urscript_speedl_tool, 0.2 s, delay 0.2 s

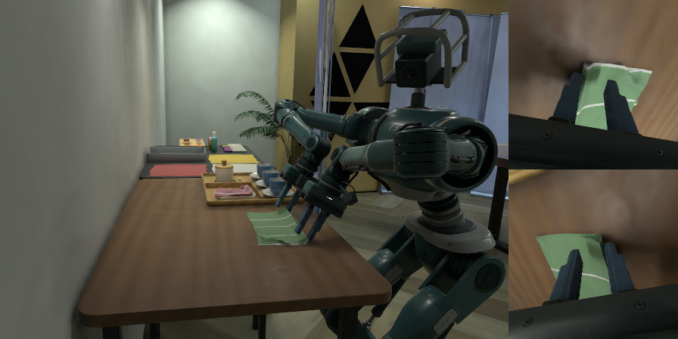R 100 358 1155, -47 88 -8, 87 47 16, 27. L 138 359 938, -46 88 -10, -87 -47 -16, 27. Base. Camera 1185, 0 21 98, 100 -2 0

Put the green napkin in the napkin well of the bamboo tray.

speedl(in_tool([0.000, -0.003, -0.068, 0.00, 0.00, 0.00]), a=5) # right
rq_move(192) # right
speedl(in_tool([0.000, 0.002, -0.063, 0.00, 0.00, 0.00]), a=5) # left
rq_move(192) # left
set_base([0.000, 0.000, 0.00])
